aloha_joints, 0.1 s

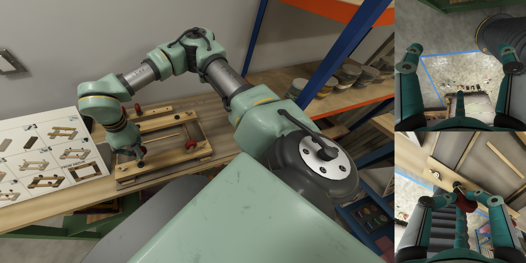R joints 95 24 -100 113 -119 98 -9, 425 -61 147, 0 -1 -100, -36 -93 0, 23, tips 0 -16 145, 19 11 146, -18 10 146. L joints -11 121 12 122 -90 88 -81, 347 397 281, 0 0 -100, 0 -100 0, 142, tips 0 82 147, 71 -41 147, -71 -41 147. Torso joints 436. Base. Head -42 52. Camera 81 -48 604, 45 -42 -79, -68 -74 0
[-0.186, 2.109, 0.202, 2.136, -1.567, 1.529, -1.412, 1.00, 0.000, 0.082, 0.147, 0.071, -0.041, 0.147, -0.071, -0.041, 0.147, 1.660, 0.413, -1.740, 1.974, -2.070, 1.704, -0.163, 0.16, 0.000, -0.016, 0.145, 0.019, 0.011, 0.146, -0.018, 0.010, 0.146, 0.436, 0.000, 0.000, 0.000, -0.741, 0.908]

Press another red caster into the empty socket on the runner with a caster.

[-0.186, 2.110, 0.203, 2.137, -1.566, 1.528, -1.411, 1.00, 0.000, 0.082, 0.147, 0.071, -0.041, 0.147, -0.071, -0.041, 0.147, 1.653, 0.399, -1.731, 1.994, -2.081, 1.714, -0.092, 0.06, 0.000, -0.009, 0.142, 0.000, 0.005, 0.137, 0.001, 0.005, 0.137, 0.436, 0.000, 0.000, 0.000, -0.741, 0.908]
